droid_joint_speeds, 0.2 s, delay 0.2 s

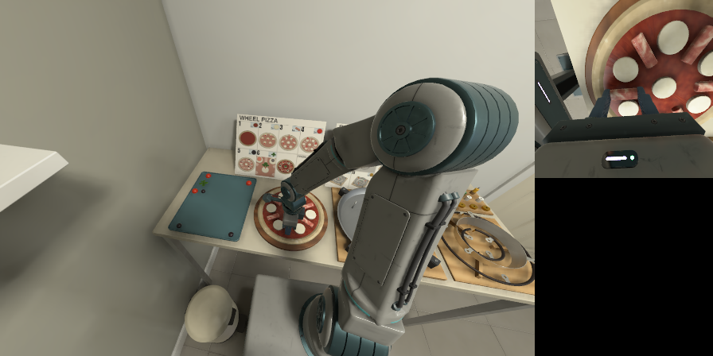R joints 9 17 35 139 -20 28 -45, 353 125 49, -1 0 -100, 100 -5 -1, 47. Torso joints 542. Base. Head 8 46. Camera 3 161 674, 68 9 -72, 13 -99 0

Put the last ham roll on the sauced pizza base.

[-0.01, 0.01, -0.01, 0.00, -0.02, -0.01, 0.03, 0.48, 0.000, 0.000, 0.000, 0.00, 0.00, 0.00]
